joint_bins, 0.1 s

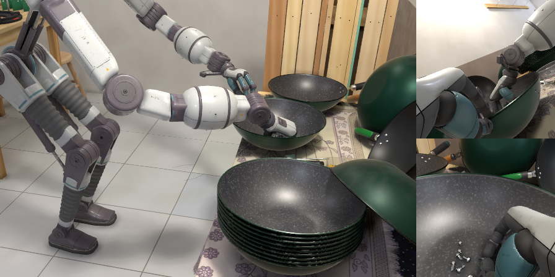R joints 67 12 -44 61 47 -42 18, 851 46 553, -12 42 -90, 97 23 -3, 0, tips 24 45 133, 27 68 135, 9 54 88. L joints 42 51 -41 97 -22 13 66, 699 195 656, 49 -46 -74, -54 51 -67, 0, tips 22 -55 151, 30 -72 154, 6 -73 154. Torso joints 393. Base. Camera 923 -1478 1347, -20 87 -46, 97 23 2

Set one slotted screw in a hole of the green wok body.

128 128 128 128 128 128 128 0 128 128 128 128 128 128 128 128 128 128 128 128 128 128 128 128 0 128 128 128 128 128 128 128 128 128 128 128 128 128
